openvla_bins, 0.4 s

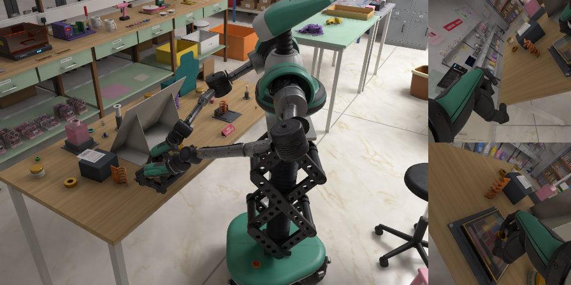R -227 114 1653, 0 85 53, -100 -4 6, 7, tips 18 31 106, 18 62 108, 7 45 62, -10 43 56, -22 41 51. L -228 164 1379, -32 86 41, 92 38 -9, 32, tips 16 -15 108, 15 -80 109, 6 -44 74, -10 -40 66, -22 -39 59. Base. Camera 1004, 0 -85 -53

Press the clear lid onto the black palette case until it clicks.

128 135 132 128 128 128 0 128 128 128 128 128 128 128 128 128 128 128 128 128 128 128 128 128 128 128 128 128 85 128 128 128 128 128 128 128 128 128 128 128 128 128 128 128 128 128 128
